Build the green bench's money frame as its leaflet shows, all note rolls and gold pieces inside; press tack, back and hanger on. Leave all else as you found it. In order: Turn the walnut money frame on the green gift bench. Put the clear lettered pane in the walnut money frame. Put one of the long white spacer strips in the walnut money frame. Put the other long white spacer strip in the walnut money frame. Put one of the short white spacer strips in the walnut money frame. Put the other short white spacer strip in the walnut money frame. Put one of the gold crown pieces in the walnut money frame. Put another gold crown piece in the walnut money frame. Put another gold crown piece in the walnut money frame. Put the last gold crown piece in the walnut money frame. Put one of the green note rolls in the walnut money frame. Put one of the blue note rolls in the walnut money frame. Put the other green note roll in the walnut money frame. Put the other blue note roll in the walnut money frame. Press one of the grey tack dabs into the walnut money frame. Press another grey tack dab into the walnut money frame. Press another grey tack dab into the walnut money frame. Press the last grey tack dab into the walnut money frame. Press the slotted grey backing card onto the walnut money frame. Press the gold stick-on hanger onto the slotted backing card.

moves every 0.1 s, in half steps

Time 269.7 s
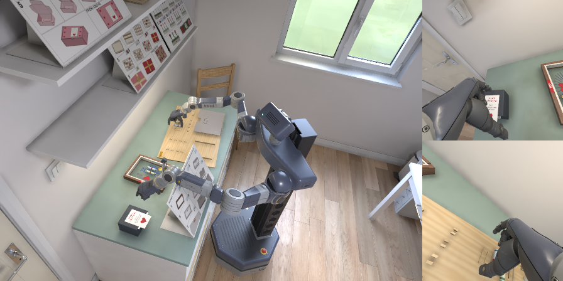C545 R465835632500600499402500519053t515500625i515593625m507543574r490540566l478539559e568773631 L445801458496599513599502517064t515507625i515399625m506456574r491460566l479460560e544749419

R533504595503494499500e527526504
R531504585e514520502
R523502564500496500500e506518501
R517502543
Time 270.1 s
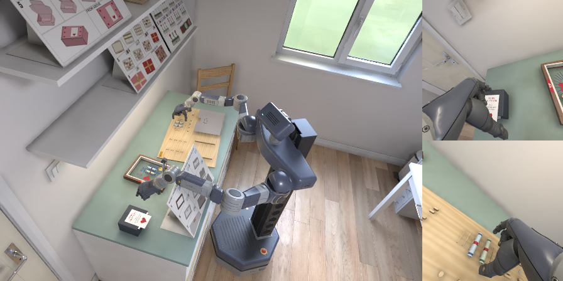C545 R471836648500600499401500516053t515500625i515593625m507543574r490540566l478539559e573778632 L445801458496599513599502517064t515507625i515399625m506456574r491460566l479460560e544750419

R508498521
hold
hold
hold
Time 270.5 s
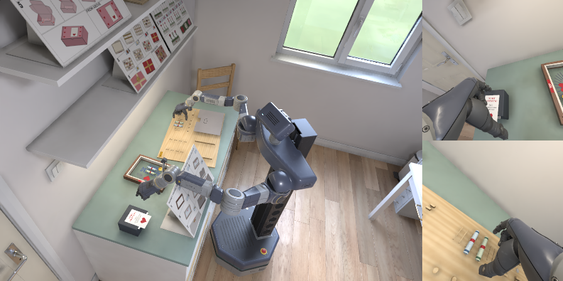C545 R471836650500600499401500516053t515500625i515593625m507543574r490540566l478539559e574779632 L445801458496599513599502517064t515507625i515399625m506456574r491460566l479460560e544749419

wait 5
R504496497
hold
hold
hold
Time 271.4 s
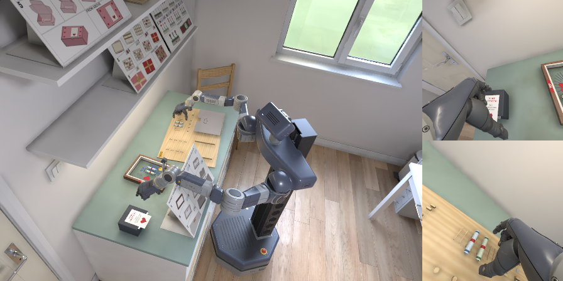C545 R471836650500600499401500516053t515500625i515593625m507543574r490540566l478539559e574779632 L445801458496599513599502517064t515507625i515399625m506456574r491460566l479460560e544749419

R498512499
R496526498
R496532498
R498532499502498501500
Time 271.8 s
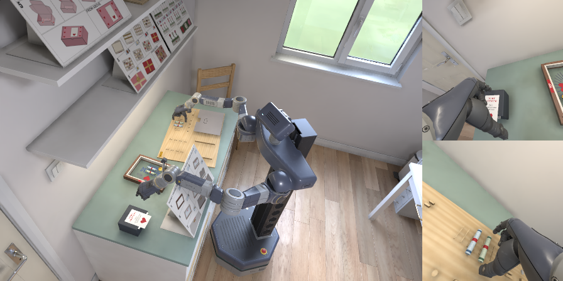C545 R470842650500600499401500515053t515500625i515593625m507543574r490540566l478539559e572782632 L445801458496599513599502517064t515507625i515399625m506456574r491460566l479460560e544749419

R501528498
R501520498
R501510498
Re496494500
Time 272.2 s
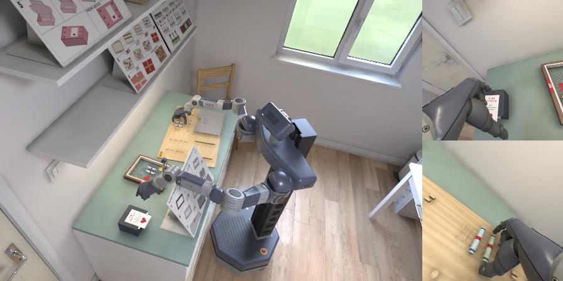C545 R470846650500600500401500515053t515500625i515593625m507543574r490540566l478539559e572785631 L445801458496599513599502517064t515507625i515399625m506456574r491460566l479460560e544749419

hold
Rt500502500i500496500
R503498499t500507501i500492501m500500498r500500498l501500498
Rt500501500i500497500m500500501r500500501l501500501
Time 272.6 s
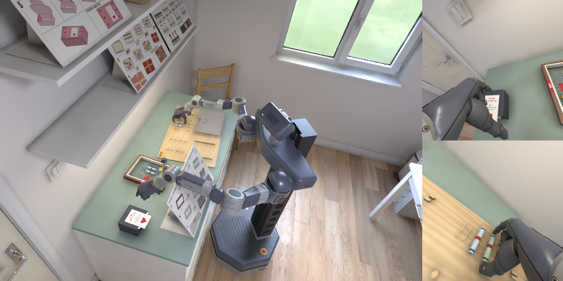C545 R470846650500600500401500515048t515503625i515589626m507543573r490540565l479539558e572784631 L445801458496599513599502517064t515507625i515399625m506456574r491460566l479460560e544749419

Rt500508500i500491500r500500501
Rt500507499
Rt500508499i500496499
Rt500498500i500499500
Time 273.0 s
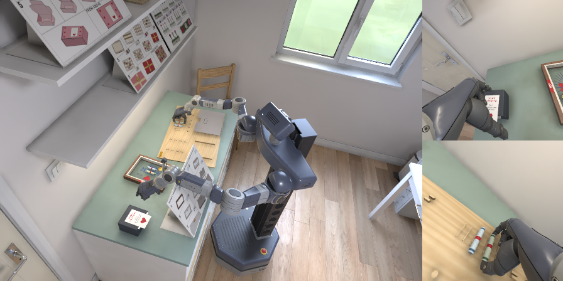C545 R470846650500600500401500515042t515508624i515586625m507543575r490540566l479539560e572784631 L445801458496599513599502517064t515507625i515399625m506456574r491460566l479460560e544749419

Rt500501500i500494500m500500498r500500498l500500498
Rt500506500i501489500m500500497r500500497
Rt501510500i501489500m500500497l500500497
Rt501513499i501488499m500500497r500500497
Ri501488499m500500497r500500497l501500498
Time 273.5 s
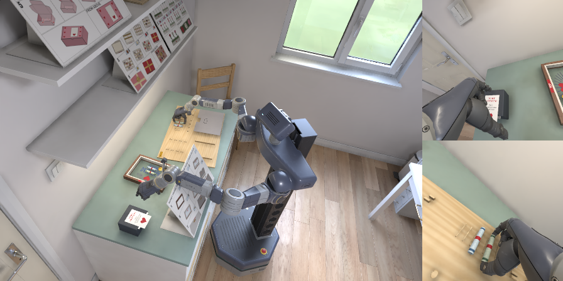C545 R470846650500600500401500515042t515507624i515583625m507543571r490540563l479540557e572784631 L445801458496599513599502517064t515507625i515399625m506456574r491460566l479460560e544749419

Rt500512500m500500497r500500497l501501498
Ri501487499m500500497r500500497l501501498
Rm500500497r500500497l500500498
R503494499m500500497l500500498
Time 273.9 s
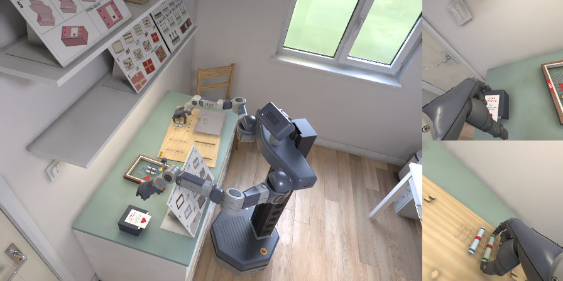C545 R470846650500600500401500515042t515507625i515583625m507543567r490540559l479540554e572784631 L445801458496599513599502517064t515507625i515399625m506456574r491460566l479460560e544749419

R503484499m500500497r500501497l500500498
R501470498
R501458498i501488499m500501498l500501498
R499458484500502500500
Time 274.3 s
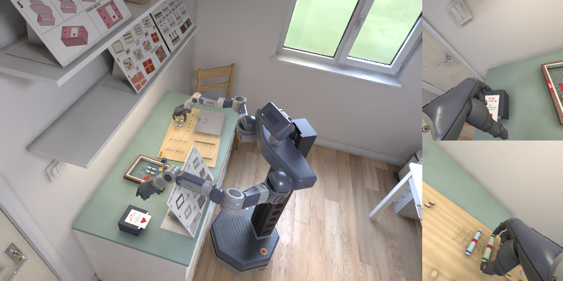C545 R470840650500600500401500515042t515507625i515583625m507544564r490541557l479541552e572782632 L445801458496599513599502517064t515507625i515399625m506456574r491460566l479460560e544749419

R490466460m500501498r499501499
R482478436500502500500e487470500
R476486416500504500500e477466498
R473490403500504500500t501512499r500502499e467464495
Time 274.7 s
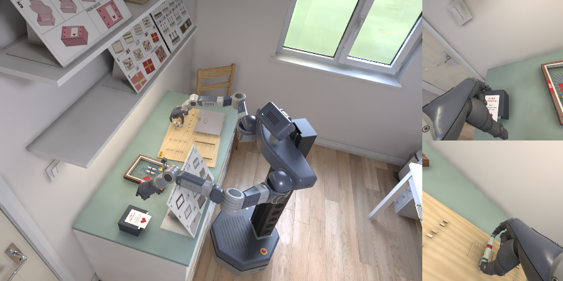C545 R465836634500600500402500518042t515507625i515583625m507545562r490542556l478541551e570775632 L445802458496599513599502517064t515507625i515399625m506456574r491460566l479460560e544749419

R472492400500504500500
R472490400500504500500
R471492402500504500500
R473492403500506500500e441478483
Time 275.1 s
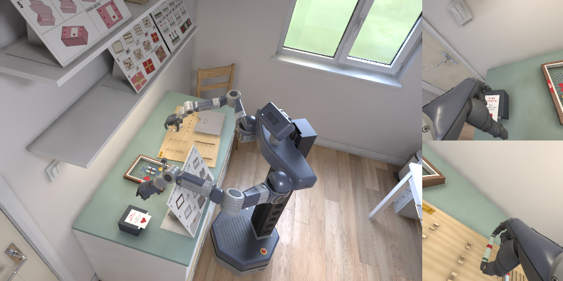C545 R459834613500600500402500521042t515507624i515583625m507545562r490543556l478541551e561769630 L445801458496599513599502517064t515507625i515399625m506456574r491460566l479460560e544749419

R474492401e439480480
R472492400499504502500e436486476
R471494402500506500500e431492472
R471496402500506500500e428496466
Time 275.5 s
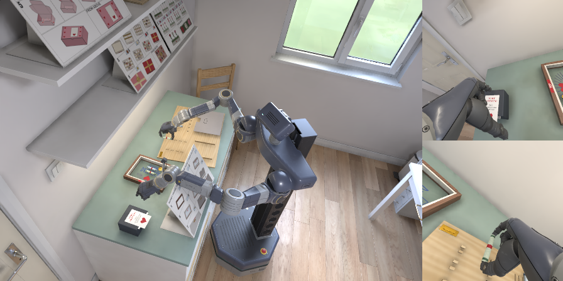C545 R452833592500600500403500524042t515507624i515583625m507545562r490543556l478541551e547766625 L445801458496599513599502517064t515507625i515399625m506456574r491460566l479460560e544749419

R472496400e428498461
R474498401500504500500e426498454
R473498403499504502500e428504451
R473500403499504502500e429506444
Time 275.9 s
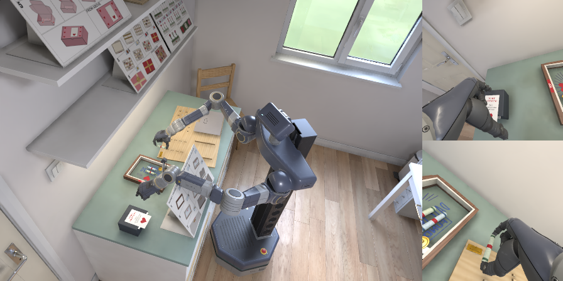C545 R445833570500600500404500527042t515507624i515583625m507545562r490543556l478541551e532765615 L445801458496599513599502517064t515507625i515399625m506456574r491460566l479460560e544749419

R471500402500504500500e427506435
R472502400500504500500e431508430
R474502401500506500500e436512425
R473502403e442512422
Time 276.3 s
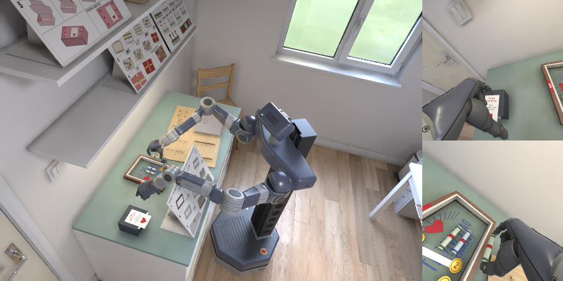C545 R438834549500600500405500531042t515507624i515583625m507545562r490543556l478541551e517767601 L445801458496599513599502517064t515507625i515399625m506456574r491460566l479460560e544749419

R473504403499504502500e445512414
R475504404499504502500
R475502408502504501500
R479502424500504500500
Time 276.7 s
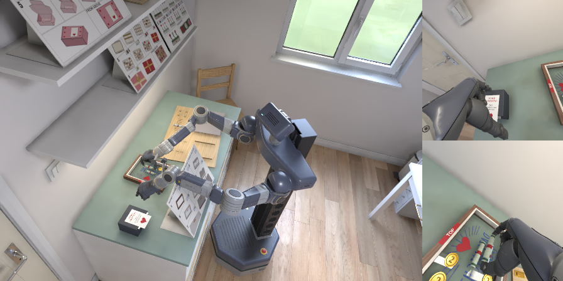C545 R432835528500600500406500534042t515507624i515583625m507545562r490543556l478541551e507769583 L445801458496599513599502517064t515507625i515399625m506456574r491460566l479460560e544749419

R486502445
R492498470
R499498488
hold
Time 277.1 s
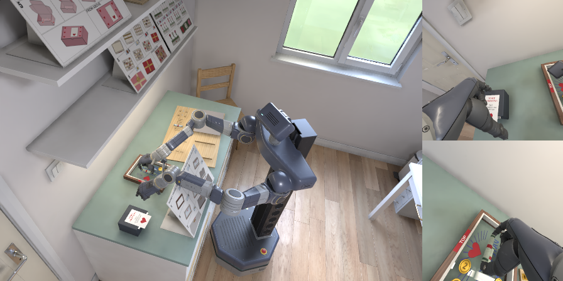C545 R430835522500600500406500534042t515507624i515583625m507545562r490543556l478541551e505771575 L445801458496599513599502517064t515507625i515399625m506456574r491460566l479460560e544749419

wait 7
R502498501
hold
hold
R502512501
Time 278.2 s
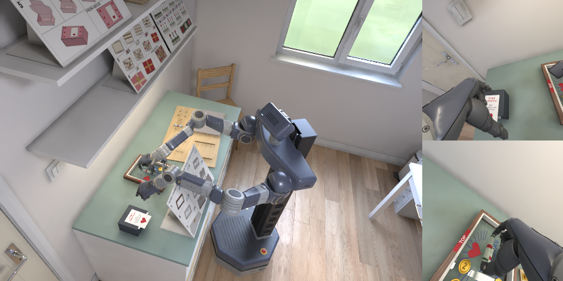C545 R430835522500600500406500534042t515507624i515583625m507545562r490543556l478541551e505771575 L445801458496599513599502517064t515507625i515399625m506456574r491460566l479460560e544749419

R504528500e497510492
R504534500
R503532499
R503528499t502512500i500488499
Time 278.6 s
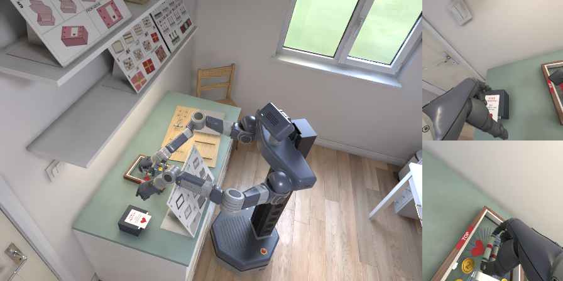C545 R430842522500600500406500534042t515507624i515583625m507545562r490543556l478541551e504774575 L445801458496599513599502517064t515507625i515399625m506456574r491460566l479460560e544749419

R503522499
R502512501
R502504501t500509500i501491500
Rt500503500i501497500
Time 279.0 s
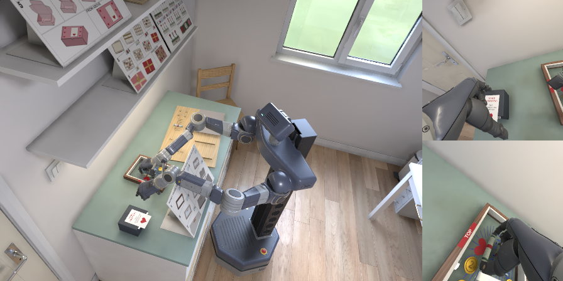C545 R431846522500600500406500534042t516507624i514583625m507545562r490543556l478541551e504776574 L445801458496599513599502517064t515507625i515399625m506456574r491460566l479460560e544749419

Rt499499500i500501500
Rt500498500i500502500
Rt500499500i500501500
Rt500498500i500501500
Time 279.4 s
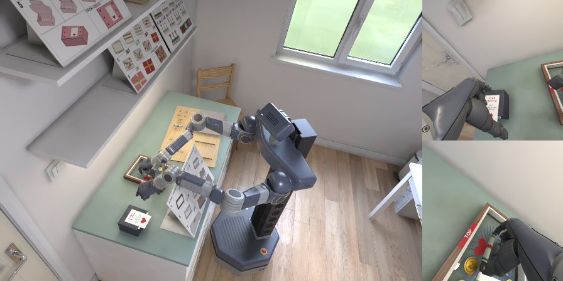C545 R430846522500600500406500534045t516505624i515585625m507545562r490543556l478541551e504776574 L445801458496599513599502517064t515507625i515399625m506456574r491460566l479460560e544749419

Rt500497500i500503500
hold
Rt499500500i500504500m500499505r500498504l500500503
Ri500502500m500499506l500499503
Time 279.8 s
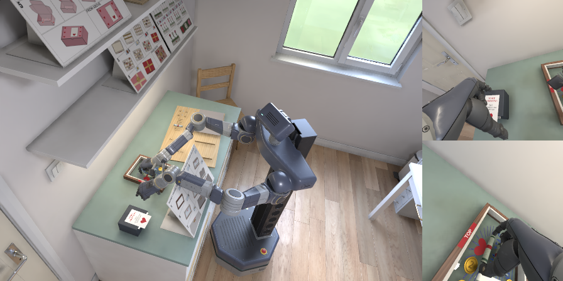C545 R430846522500600500406500534049t516502624i515588625m507544563r490543556l478541552e504776574 L445801458496599513599502517064t515507625i515399625m506456574r491460566l479460560e544749419

Rt499502500m500500506r500498507l501498506
Rm500500506r500500504
Rm500500506r500500504l500500503
Rr500500502l500500502
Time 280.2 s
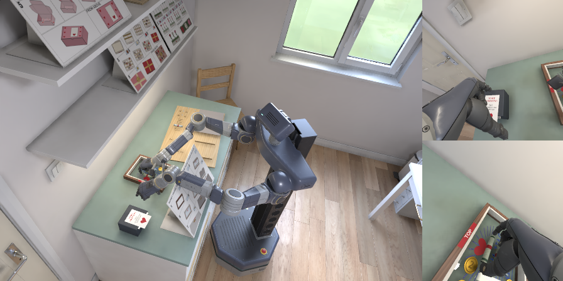C545 R430846522500600500406500534048t515504624i515589625m507544572r490541563l479539557e504776574 L445801458496599513599502517064t515507625i515399625m506456574r491460566l479460560e544749419

Rr500500502l500500502
R502494501t500498500i500502500r500500502
R502480501
R504464502t500496500i500504500r500499501
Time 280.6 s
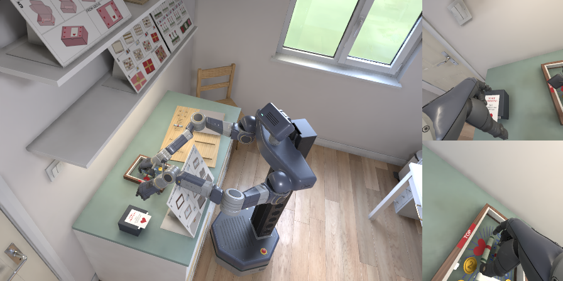C545 R430844522500600500406500534050t515503624i514591625m507544574r490541565l478539559e504775574 L445801458496599513599502517064t515507625i515399625m506456574r491460566l479460560e544749419

R508454511
R512452526t500498500e509468524
R520468556500498500500
R527484583500496500500
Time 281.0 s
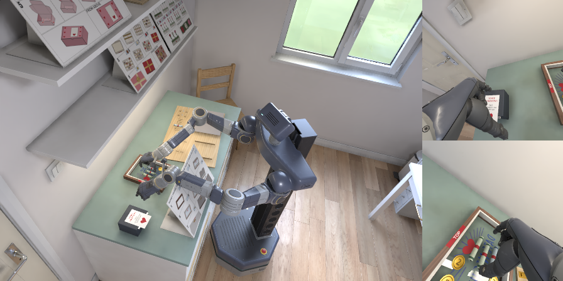C545 R433836529500600500406500534054t515500624i514593625m507544574r490540566l478539559e507769582 L445801458496599513599502517064t515507625i515399625m506456574r491460566l479460560e544749419

R534492598500494500500
R536494601e549486587
R536492601500496500500e555484581
R536492601501494498500e559492576
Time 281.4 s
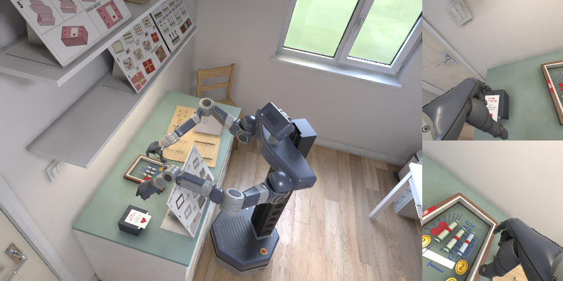C545 R440834551499600500405499530054t515500624i514593625m507544574r490540566l478539559e518766601 L445801458496599513599502517064t515507625i515399625m506456574r491460566l479460560e544749419

R536494601501494498500e565494573
R536494601500496500500e567494565
R535494603500496500500e571498560
R534496602500496500500e571496551
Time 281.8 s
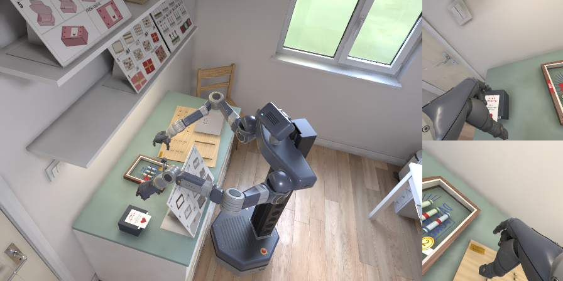C545 R447833574500600500404500527054t515500624i514593625m507544574r490540566l478539559e533765617 L445801458496599513599502517064t515507625i515399625m506456574r491460566l479460560e544749419

R534498600500494500500e572500545
R536498601500494500500e573506541
R536500601500496500500e571504533
R536502601500496500500
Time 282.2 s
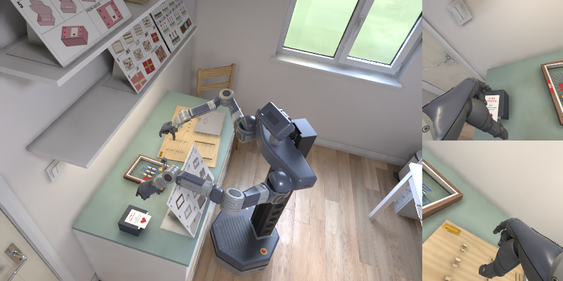C545 R455833596500600500403500523054t515500624i514593625m507544574r490540566l478539559e550765626 L445801458496599513599502517064t515507625i515399625m506456574r491460566l479460560e544749419

R536504601500496500500
R535504600500494500500
R535504600e553518514
R536504601500496500500e550516510
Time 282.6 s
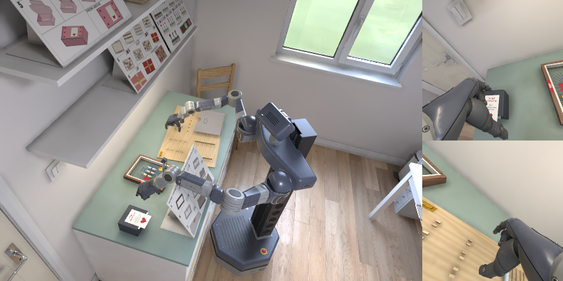C545 R462835619500600500402500520054t515500624i514593625m507544574r490540566l478539559e564769630 L445801458496599513599502517064t515507625i515399625m506456574r491460566l479460560e544750419

R535504599500494500500e540524508
R532504591502494501500
R527504570
R518502546
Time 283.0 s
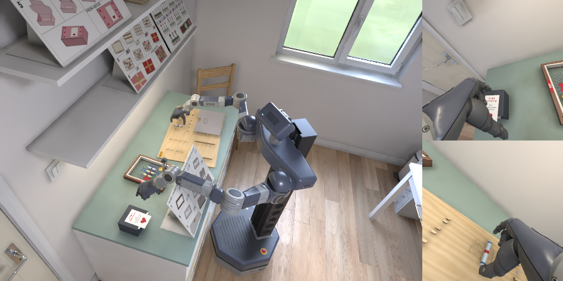C545 R469836638500600500401500516054t515500624i514593625m507544574r490540566l478539559e573775632 L445801458496599513599502517064t515507625i515399625m506456574r491460566l479460560e544749419

R510500520501498498500
hold
R501496498
hold
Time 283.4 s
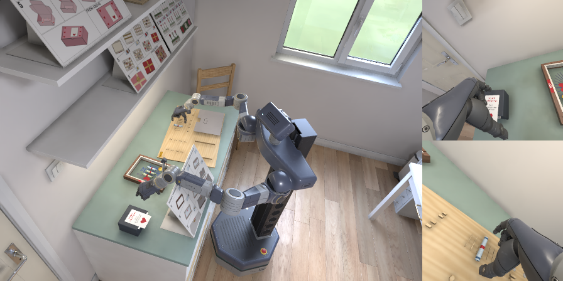C545 R470836641500600500401500515054t515500624i514593625m507544574r490540566l478539559e573776632 L445801458496599513599502517064t515507625i515399625m506456574r491460566l479460560e544749419

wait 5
R502498496
hold
hold
hold
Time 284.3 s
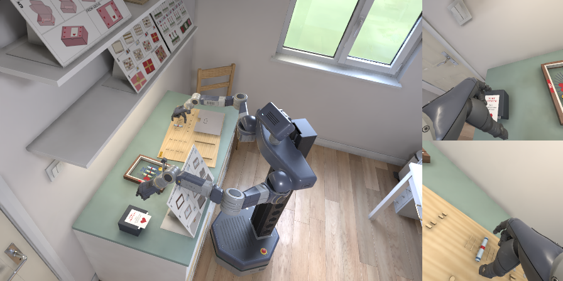C545 R470836641500600500401500515054t515500624i514593625m507544574r490540566l478539559e573776632 L445801458496599513599502517064t515507625i515399625m506456574r491460566l479460560e544749419

R498510499
R496524498
R495534497e492516498
R496534500e492514498
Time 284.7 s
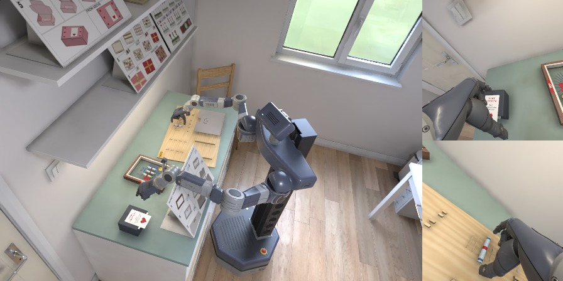C545 R469841641500600500401500515054t515500624i514593625m507544574r490540566l478539559e572778632 L445801458496599513599502517064t515507625i515399625m506456574r491460566l479460560e544749419

R498528499e492516498
R501522498e496514498
R501510498e494506499
Re498504499
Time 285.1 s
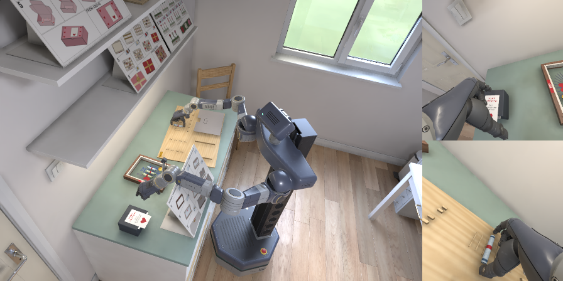C545 R468846641500600500401500515054t515500624i514593625m507544574r490540566l478539559e571781632 L445801458496599513599502517064t515507625i515399625m506456574r491460566l479460560e544749419

hold
hold
hold
R503498499t500508500i500492500
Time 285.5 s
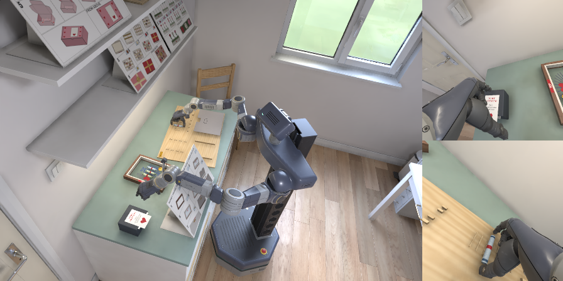C545 R468846641500600500401500515053t515500624i514593625m507544574r490540566l478539559e571781632 L445801458496599513599502517064t515507625i515399625m506456574r491460566l479460560e544749419

Rt500512500i500488500
Rt500508500i500494500
Rt500504500i501496500r500500499
Rt500508500i501492500m500500497r500500497l501500498
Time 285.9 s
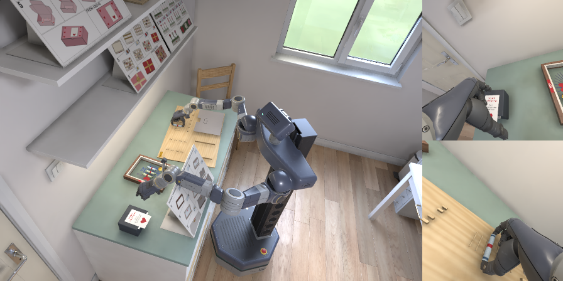C545 R468846641500600500401500515042t515508624i515586625m507544574r490540566l478539559e571781632 L445801458496599513599502517064t515507625i515399625m506456574r491460566l479460560e544749419

Rt500511500i501488500
Rt501511500i501489500m500500497r500500497l501500497
Rt501512499i501488499m500500497r500500497
Rm500500497r500500497l500500498
